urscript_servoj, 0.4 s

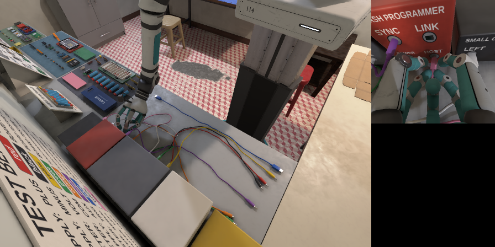R joints 41 87 80 -65 -50 168, 627 -262 42, 80 22 -55, -37 -55 -75, 22, tips 0 -29 147, 27 -9 146, 5 6 146, 12 -17 93, -8 -4 147. Torso joints 940. Base. Camera 733 250 669, -40 -45 -80, -72 70 -3
servoj([0.7167, 1.5171, 1.3995, -1.1299, -0.8764, 2.9371])
rq_move(219)
set_thumb([0.000, -0.029, 0.147])
set_index([0.027, -0.009, 0.146])
set_middle([0.005, 0.006, 0.146])
set_ring([0.012, -0.017, 0.093])
set_little([-0.008, -0.004, 0.147])
set_torso([0.940])
set_base([0.000, 0.000, 0.0000])

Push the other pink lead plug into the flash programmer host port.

servoj([0.7098, 1.5180, 1.3921, -1.1273, -0.8726, 2.9438])
rq_move(224)
set_middle([-0.003, 0.000, 0.141])
set_little([-0.006, -0.002, 0.146])
set_base([0.000, 0.000, -0.0002])
